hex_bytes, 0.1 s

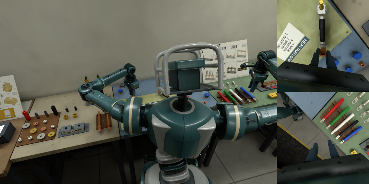R 644 637 798, 0 100 1, 32 -1 95, 33. L -85 746 926, 1 100 0, -68 1 74, 21. Base. Camera 822, -3 62 79, 100 6 0

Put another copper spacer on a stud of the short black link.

800800800800800800B378007FF819800800800E72800800800
